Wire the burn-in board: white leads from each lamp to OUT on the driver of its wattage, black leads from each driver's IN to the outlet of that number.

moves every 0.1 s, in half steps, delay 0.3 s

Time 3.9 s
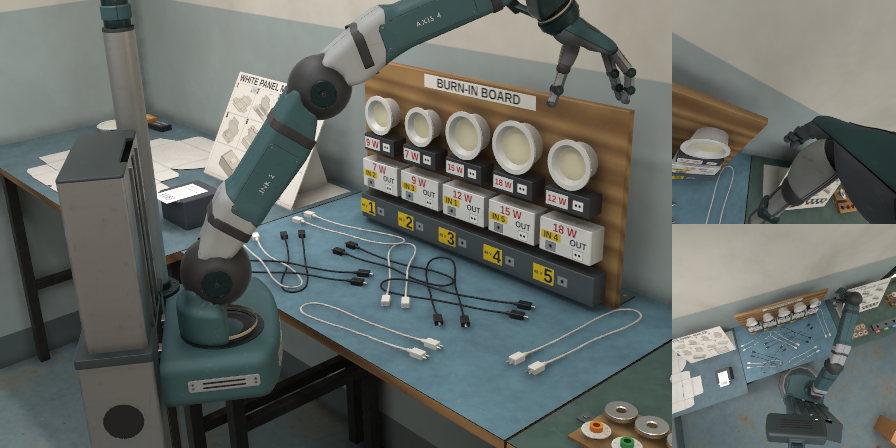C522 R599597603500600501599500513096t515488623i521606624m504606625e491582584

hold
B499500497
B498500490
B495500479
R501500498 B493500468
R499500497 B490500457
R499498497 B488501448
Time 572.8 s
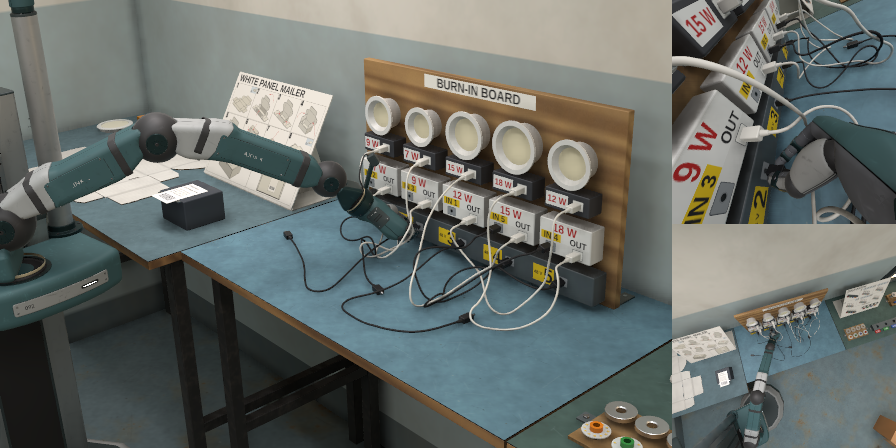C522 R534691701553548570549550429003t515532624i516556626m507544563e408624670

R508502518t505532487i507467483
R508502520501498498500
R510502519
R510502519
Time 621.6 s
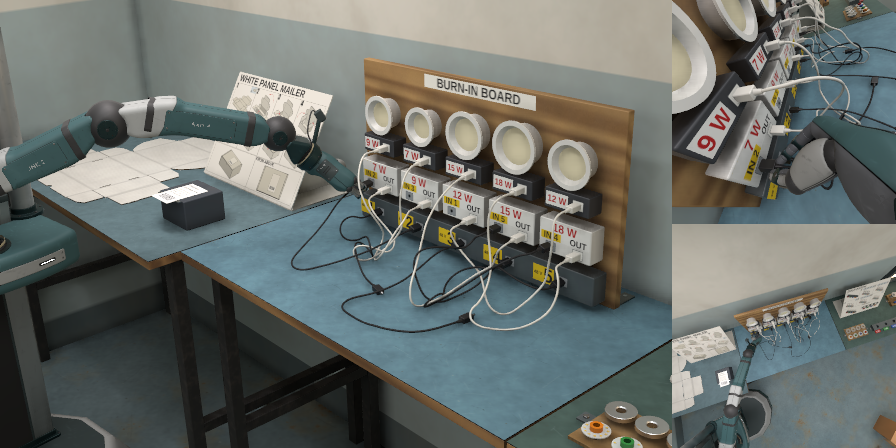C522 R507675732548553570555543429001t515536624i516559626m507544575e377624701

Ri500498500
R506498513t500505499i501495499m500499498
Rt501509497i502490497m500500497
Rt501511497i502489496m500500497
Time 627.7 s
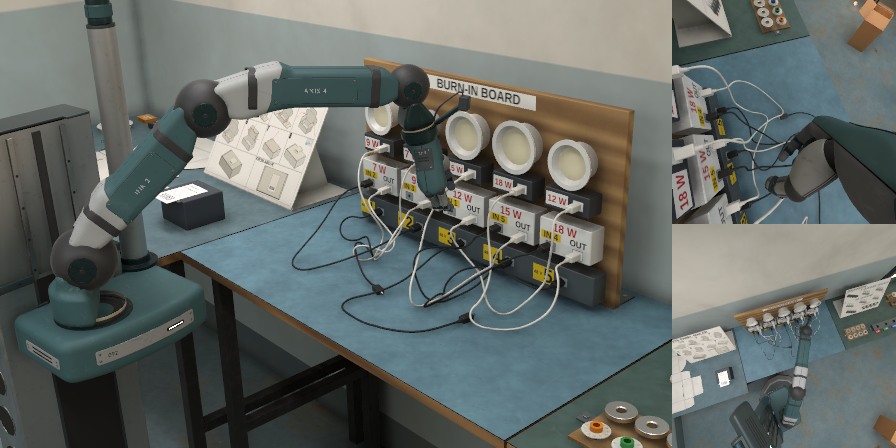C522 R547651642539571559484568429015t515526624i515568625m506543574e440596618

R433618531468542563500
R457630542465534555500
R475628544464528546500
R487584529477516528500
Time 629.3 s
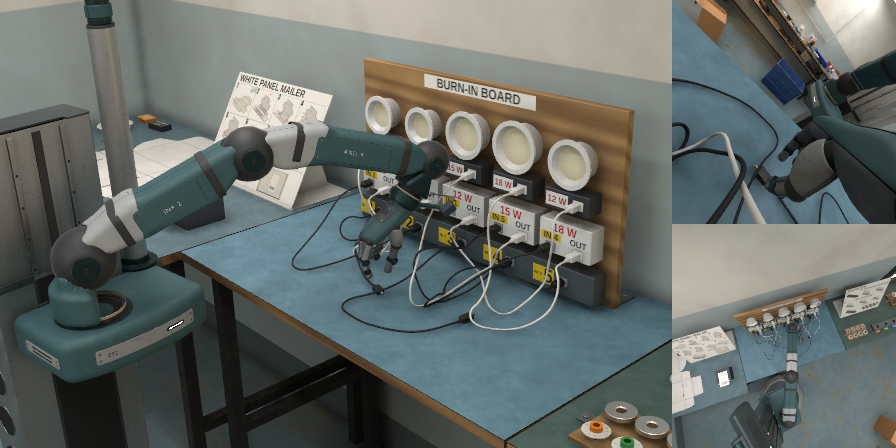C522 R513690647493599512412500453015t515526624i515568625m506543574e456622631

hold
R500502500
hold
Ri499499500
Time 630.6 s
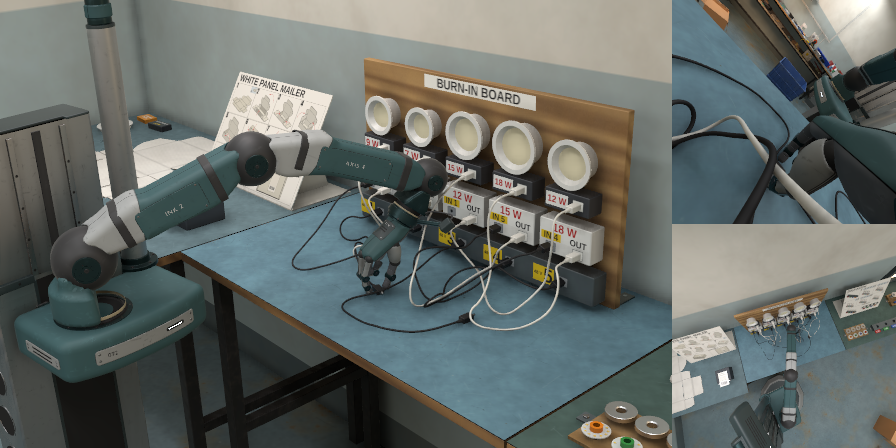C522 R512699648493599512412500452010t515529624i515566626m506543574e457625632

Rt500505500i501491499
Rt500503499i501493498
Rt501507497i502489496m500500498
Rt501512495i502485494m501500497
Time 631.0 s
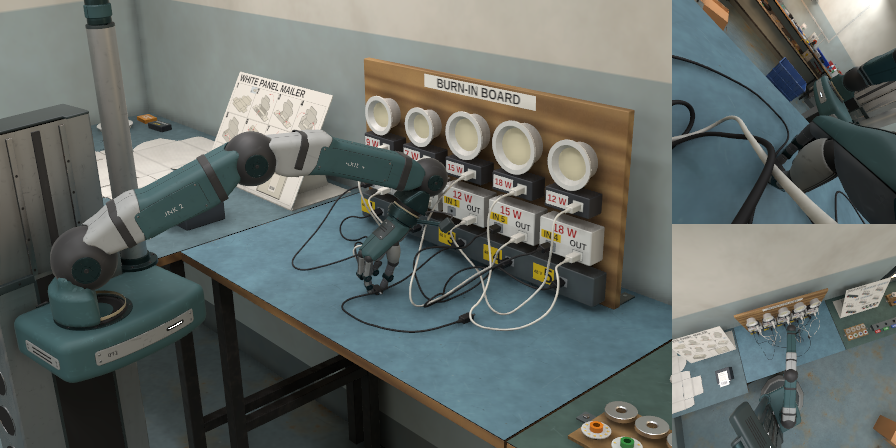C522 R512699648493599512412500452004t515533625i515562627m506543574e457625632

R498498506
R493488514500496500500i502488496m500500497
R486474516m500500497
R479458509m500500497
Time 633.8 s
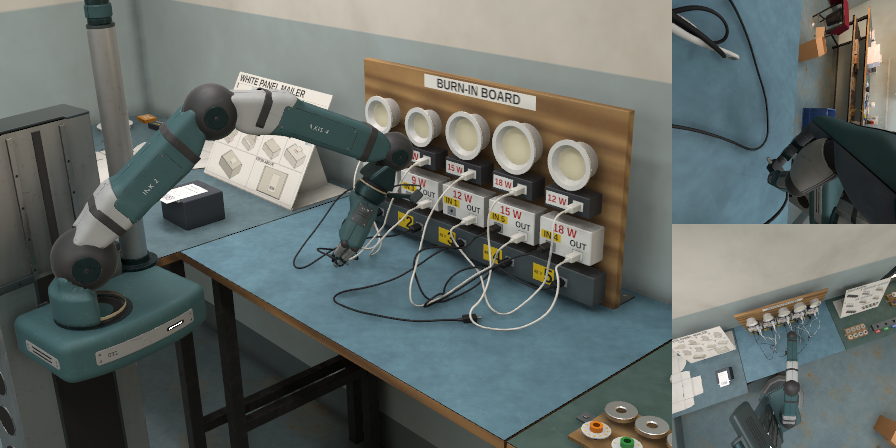C522 R494683650459579545466533412004t515533624i516559626m507545563e442601627

hold
hold
hold
hold
hold
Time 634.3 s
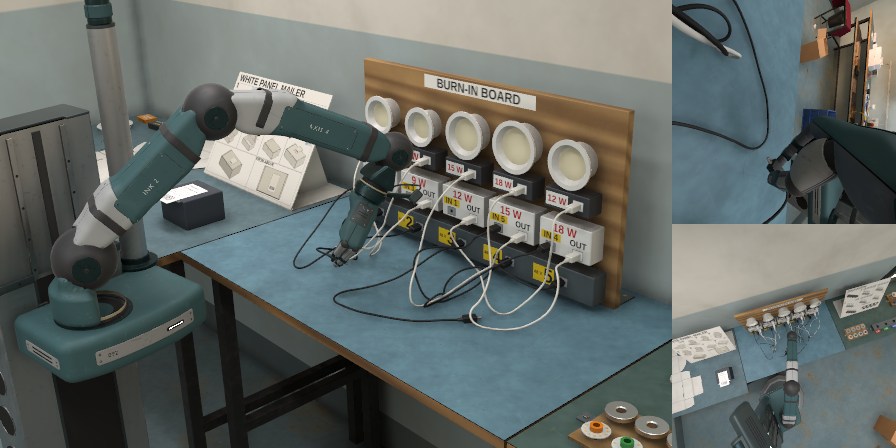C522 R494683650458579545467533412004t515533624i516559626m507545563e442601627

hold
hold
R501500498514484490500
R502500494528468481500
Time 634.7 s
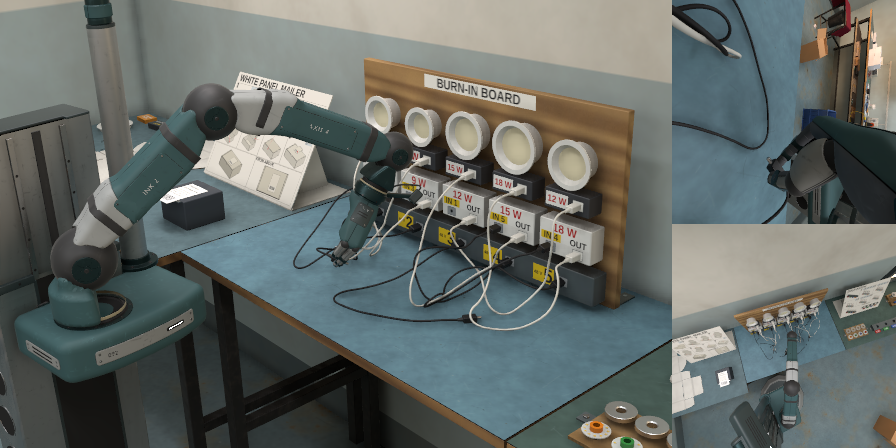C522 R494683650458579545467533412004t515533624i516559626m507545563e442601627

R500498494532458476500t500511497i502488496
R502498494531456475500t500513496i502486495
R503498497527456474500t501514496i503485495
R503496497525454473500t501516495i503483494
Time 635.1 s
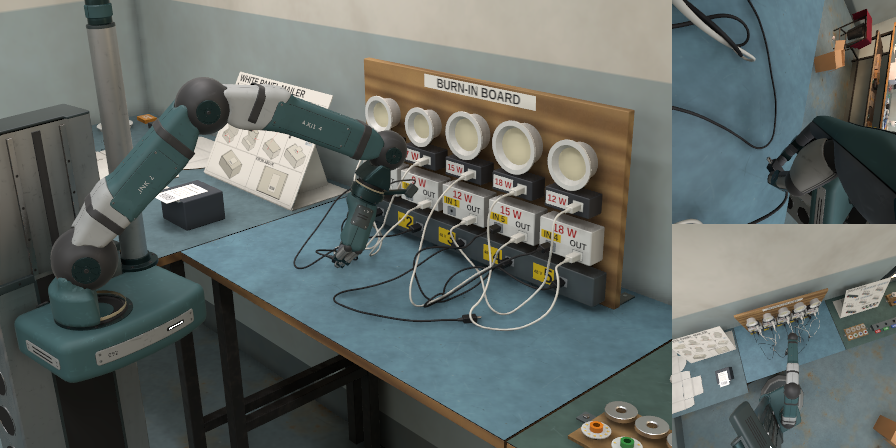C522 R495684650458577548479543412004t515533624i516559626m507545563e440598625

R501496498521454472500t502518494i503481493
R501498498519454471500t502520494i503480492
R501496498516452470500t502520493
R501496498513452471500
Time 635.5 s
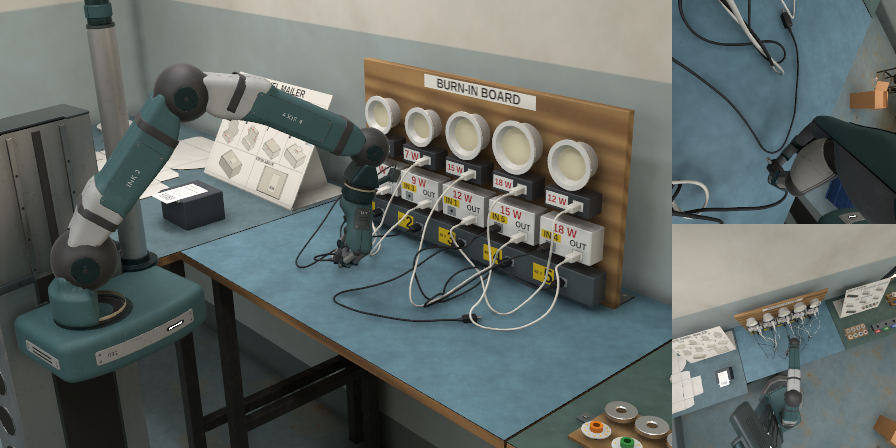C522 R495683649455575549520562424003t515533624i516558626m507545563e432591622

R501496498509452469500
R501496498507452469500
R501496498505450468500
R501496498501450468500
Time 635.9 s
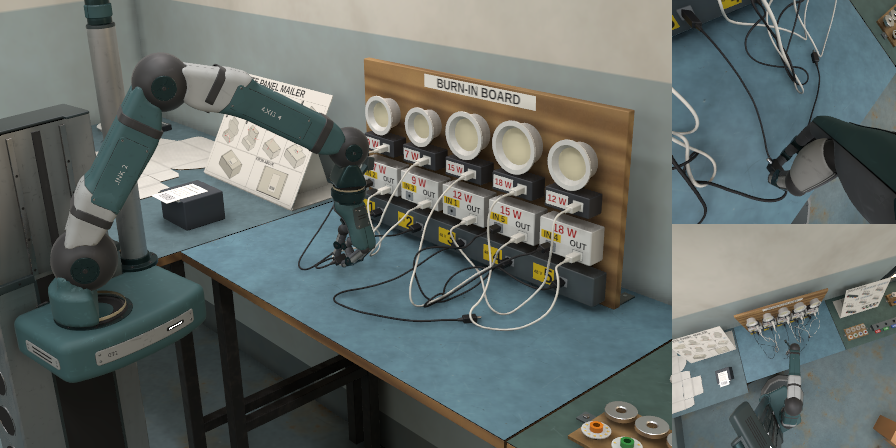C522 R496683648456579542556561444003t515533624i516558626m507545563e424585619

R500496500499452468500
R498496499497454467500
R498496499495454466500
R498496499491454467500
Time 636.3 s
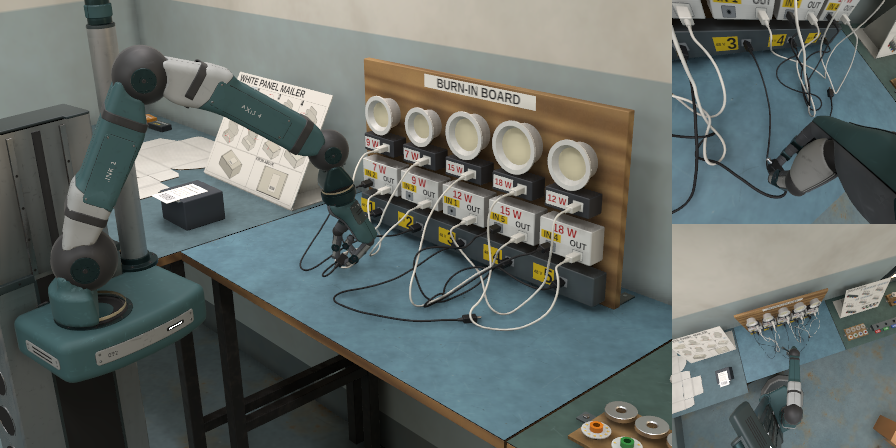C522 R496682647461587531581548467003t515534624i516558626m507545563e416581617

R498496499489454466500
R498496499487456465500
R496498499485456465500
R496498500485460467500t503516495i503482493
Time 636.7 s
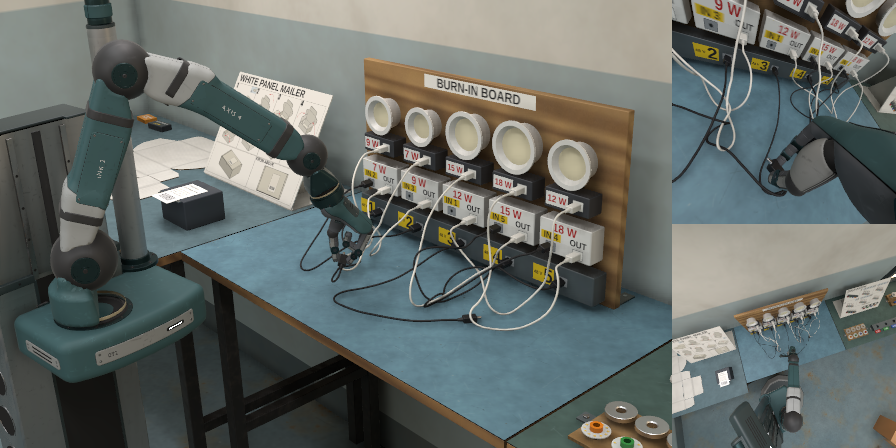C522 R496682647477596514597524500003t515534624i516558626m507545563e409578615

R497498501489476477500t502511497i501488496
R499498502497490490500t502509498i501490497
hold
R500500500t502510497
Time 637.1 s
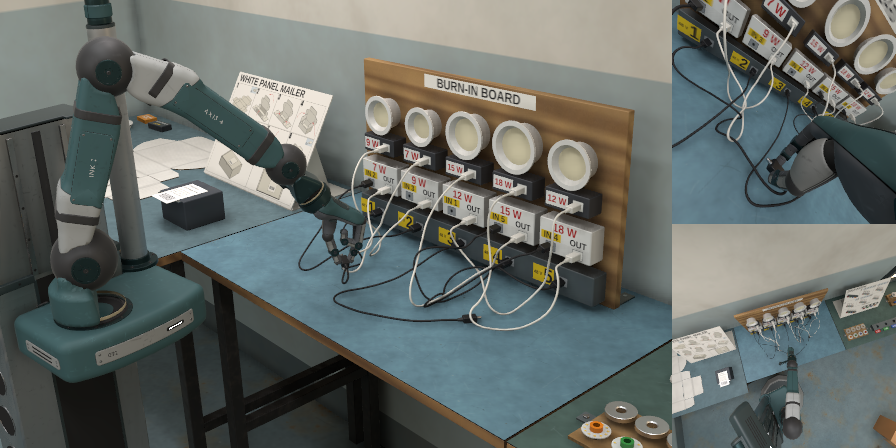C522 R497681646498600501596501527003t515533625i517559626m507545563e403576614

hold
hold
B494500499
R500500500500500500500 B483500499
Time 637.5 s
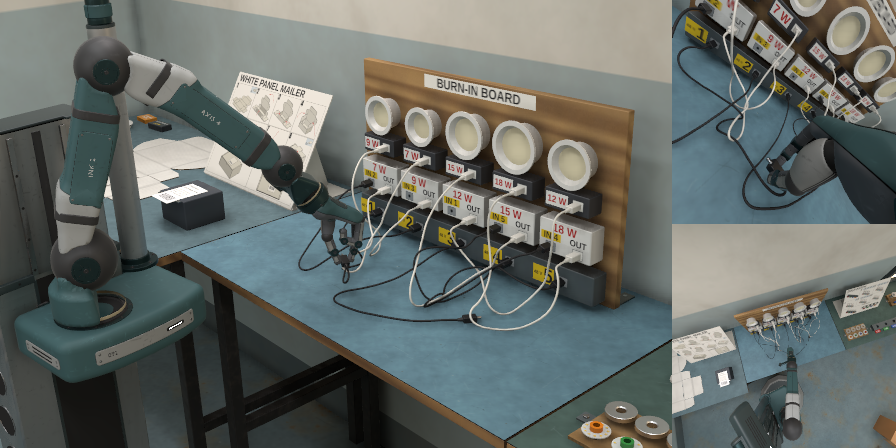C522 R497681646500600500596500529004t515533625i516559626m507545563e402576613

B469500499
B457500500
B447500500
B440500499
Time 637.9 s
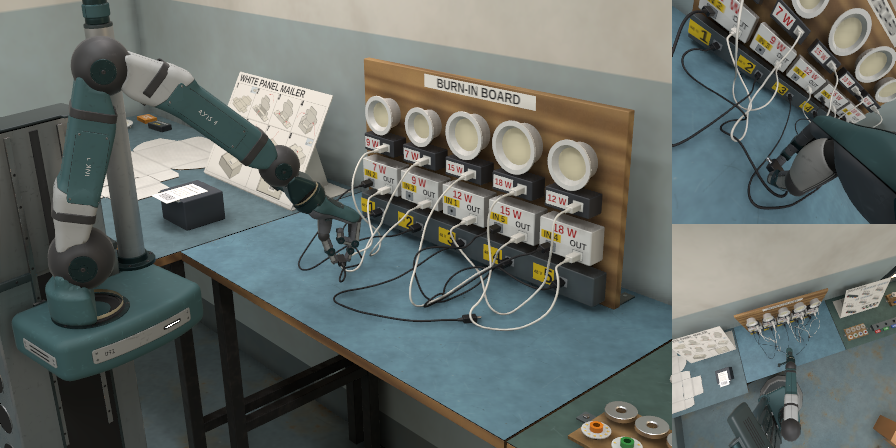C522 R495682648500600500596500529004t516533625i516559626m507545563e401576615

B435500499
R498500499 B433500499
B434500499
B438500499
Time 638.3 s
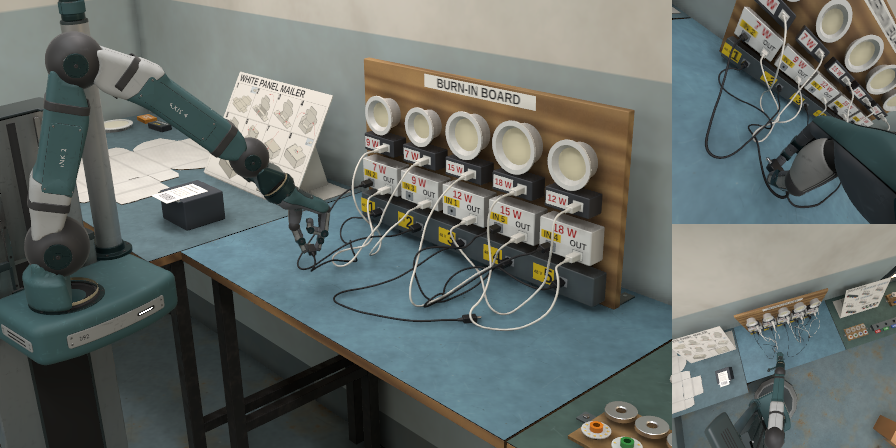C522 R478681664500600500596500529004t516533625i516559626m507545563e386576630

B446500499
B456500499
B468500499
B482500500
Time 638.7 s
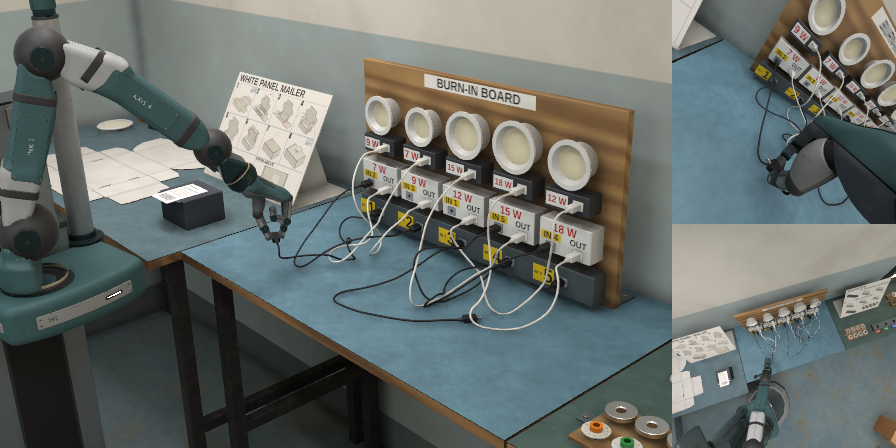C522 R459681682500600500596500528004t516533625i516559626m507545563e367576648

hold
hold
hold
hold
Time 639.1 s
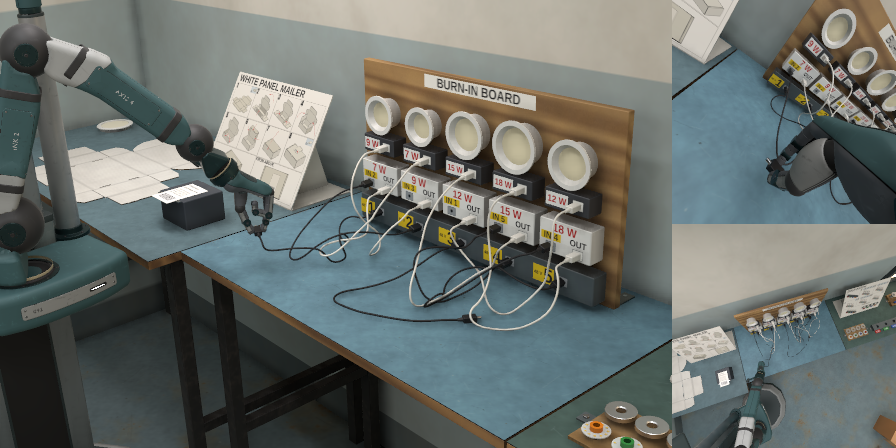C522 R451681690500600500596500528004t516533625i516559626m507545563e357576658

hold
hold
hold
hold
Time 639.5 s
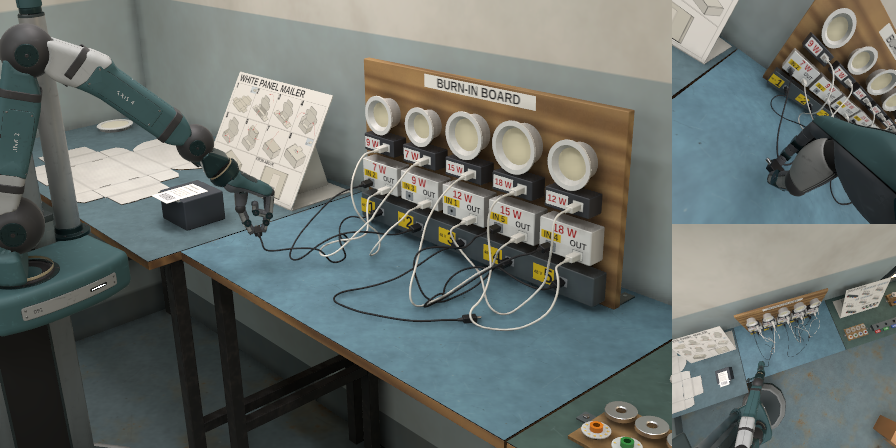C522 R451682690500600500596500528004t516533625i516559626m507545563e357576658

R507502494500502500500
R536514460504516501500
R571526424508532501500
R591534404510540502500
R590536401510538502500t501511497i501487496
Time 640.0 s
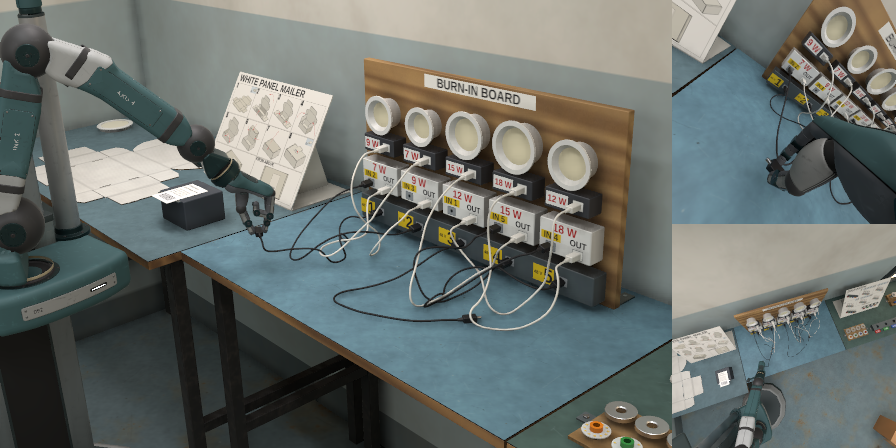C522 R452682689500600500596500527004t516533625i516559626m507545563e357576658

R571542418506530500500t502513496i502485494
R550548440504520500500t502515496i503484494
R525550467503510499500t502517494i503482493
R508544484501504498500t502519493i503481492
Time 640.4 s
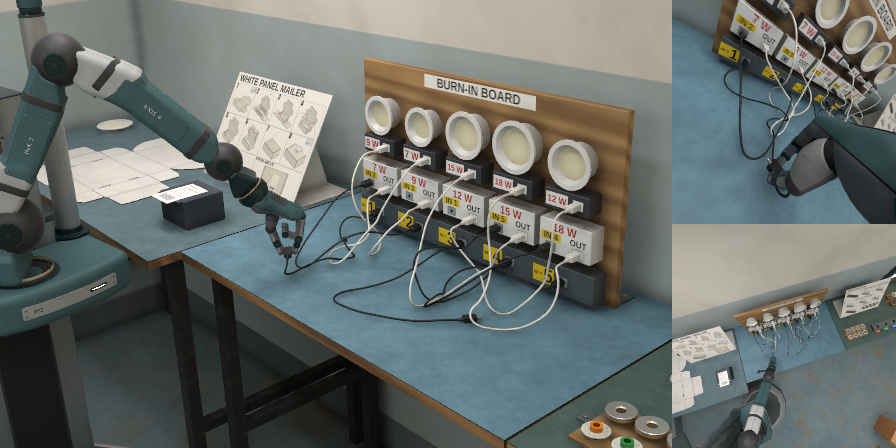C522 R468688674499600507600501504004t516533625i516559626m507545563e371581657

R500528494t501514496i502487495
R499512497t501509498i502490497
Rt501511497i502488496
Rt501513496i502485495
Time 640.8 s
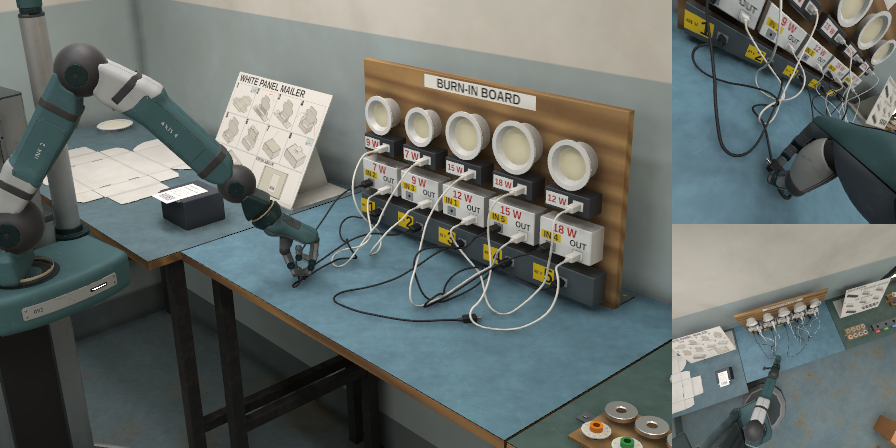C522 R474698667500600509600500495003t516533624i516558626m507545563e380586655

R498502499t501514496i502483494
R498502499503502499500t501516495i503482493
R497504497514518497500t501514496i503484494
R496504494525534495500t501512496i503486495
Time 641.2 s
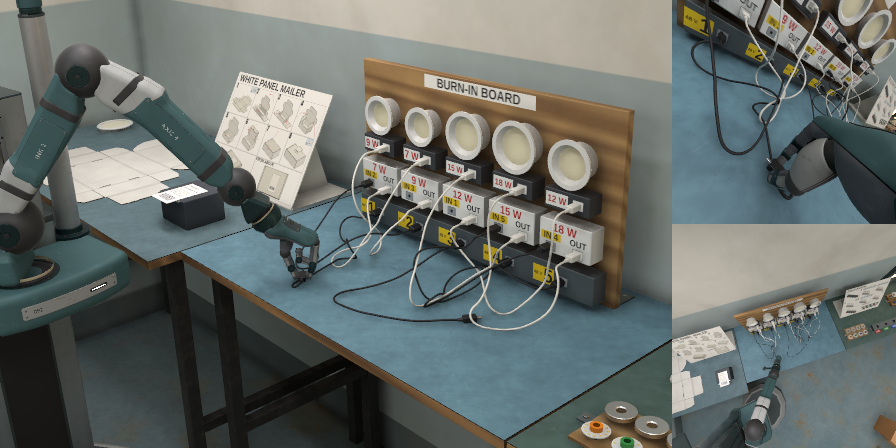C522 R475699666500600509600500495003t516533625i516559626m507545563e381586655

R496506494533542493500t501511497i502487496
R494506493535544492500t500510497i501488496
R494508493536542488500t501509497
R494506493536540483500t501508498i502489496
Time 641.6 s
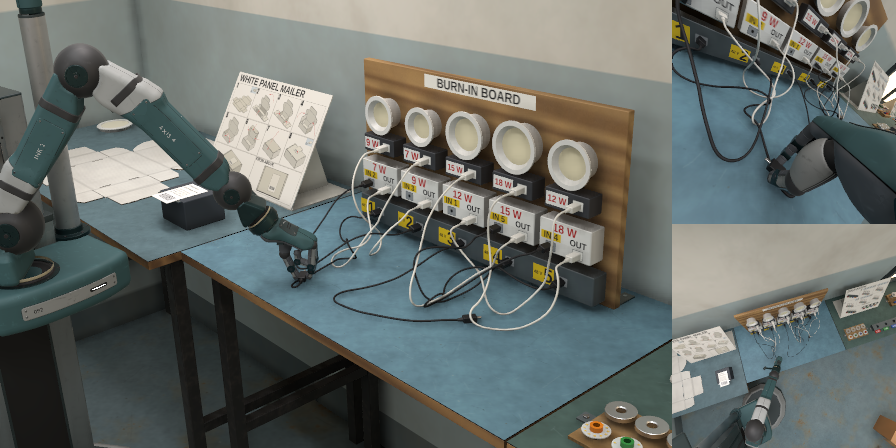C522 R475699666504598517599499483003t516533625i516559626m507545563e381586655

R491508495537538480500
R493508495539536476500t500508498
R493510495538534473500i501490497
R496510494539530470500t500508498m500500501
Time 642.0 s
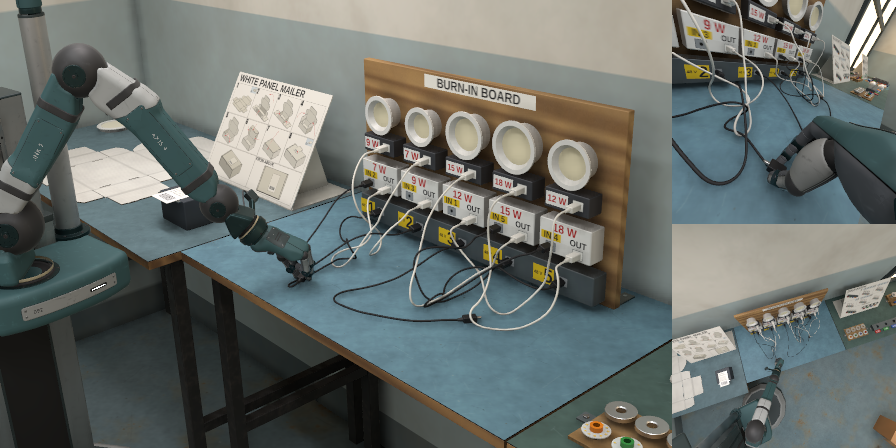C522 R474699666521590538589499455003t516533624i516559626m507545563e380586654

R496512492538526467500i501491498
R498512493537522463500
R501512492538520461500
R503512492535516462500
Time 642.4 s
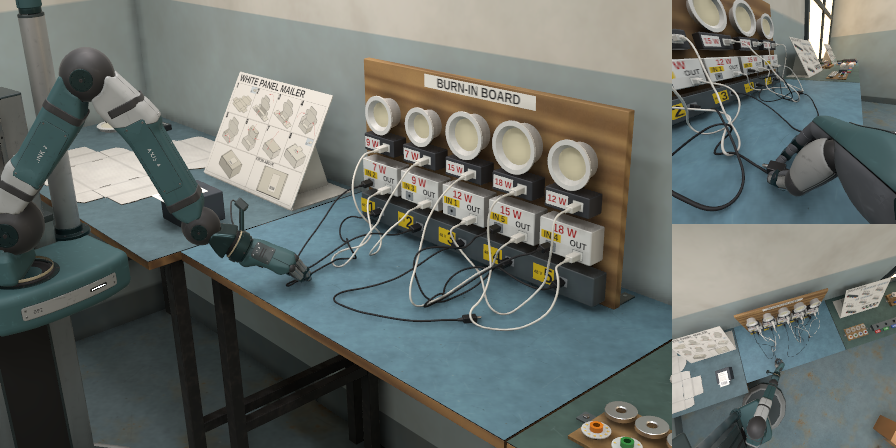C522 R474699665549569553574499433004t516533625i516559626m507545563e383588654

R502510494522510474500
hold
hold
hold
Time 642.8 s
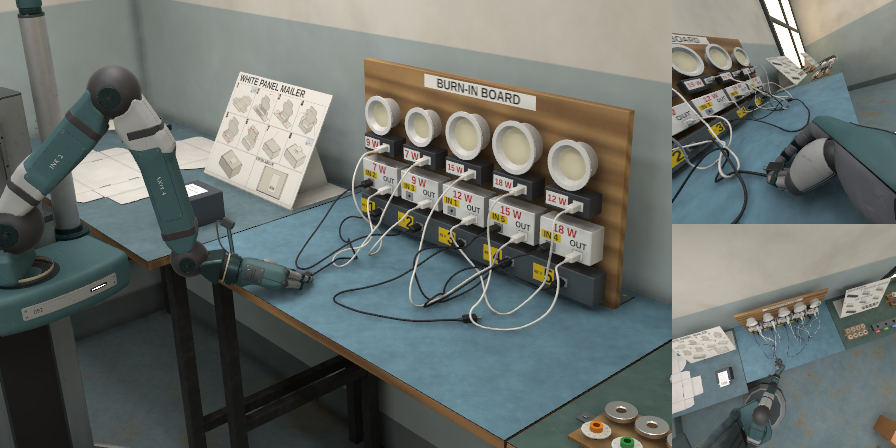C522 R475700664570540560565500424004t516532625i516559626m507545564e395596653

hold
Rt499511497i501489496m500500501
R501498498t500517495i503483494
R494478493500502500500t500521493i503480492
R486454486m500500499
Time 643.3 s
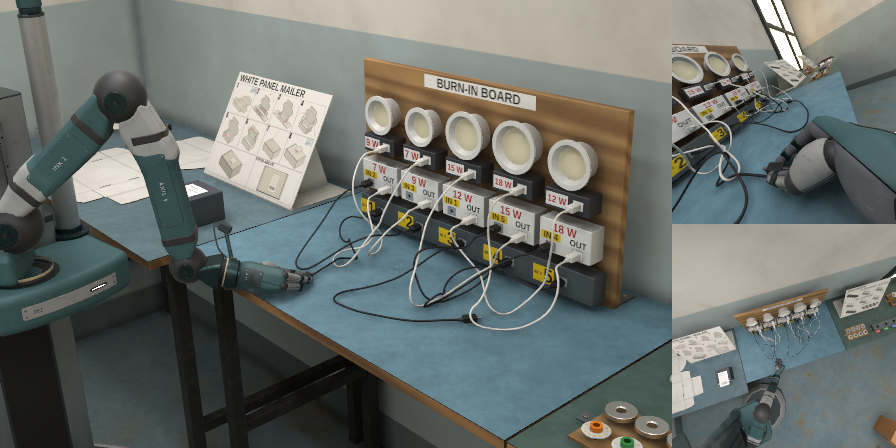C522 R475700664571537560565499424004t517532625i516559626m507545564e397599653

R480438484501504498500t500515495i503485494
R481442487t500510497i502490497
R490464492
R495486496
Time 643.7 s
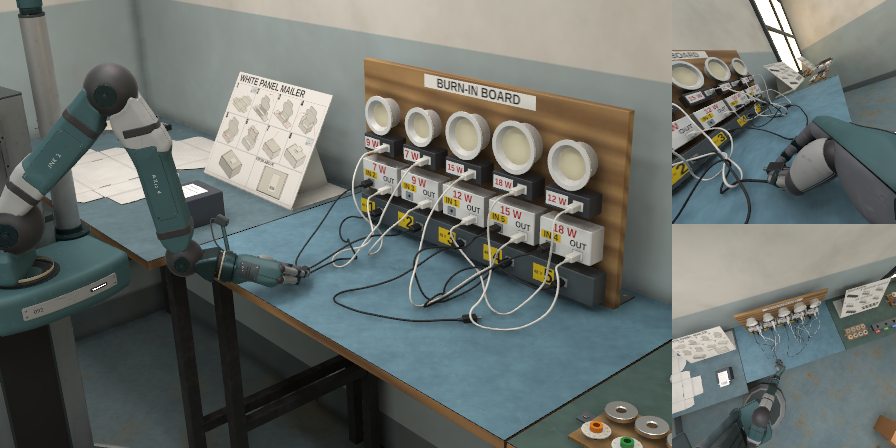C522 R473694662572537559563499423003t516533625i516558626m507545564e393595653

R500498500500500500500
hold
hold
hold
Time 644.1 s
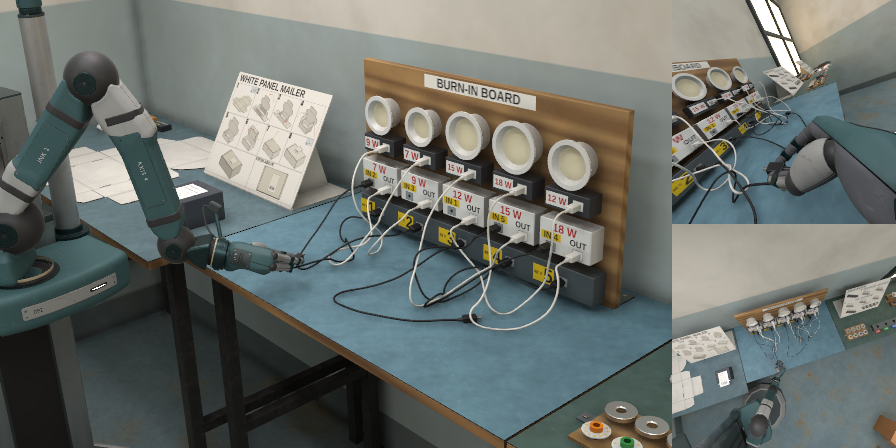C522 R471688661573536558563499422004t515533625i516559626m507545563e385589652

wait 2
R541482492506502513500
R584462486510506525500
R604450483512508532500t502512497i502488496
R604452483511508534500t502513496i502486495
R607454486512508532500t502515495i502484494
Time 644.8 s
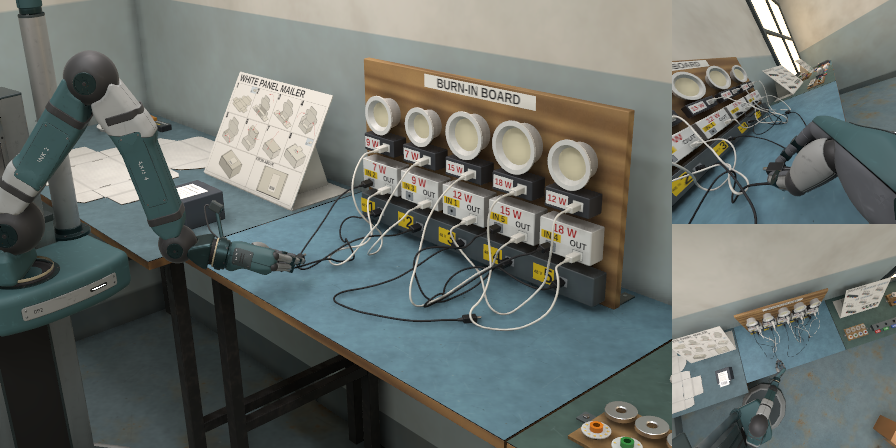C522 R474687660572538558562502422004t515533625i516559626m507545563e384588652

R606458495509506527500t502517495i503483494
R607470510507502522500t502519494i503481493
R606482524503498514500t502521493i503480492
R603492538502494507500
